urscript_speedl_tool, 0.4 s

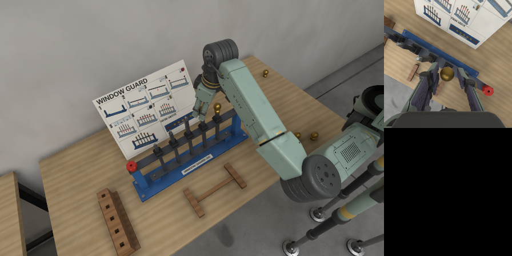R -20 587 521, -24 96 12, 48 0 88, 41. Base. Camera 874, -8 80 60, 100 9 0

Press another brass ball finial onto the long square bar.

speedl(in_tool([0.011, 0.000, -0.041, 0.00, 0.00, 0.00]), a=5)
rq_move(168)
set_base([0.000, 0.000, 0.000])
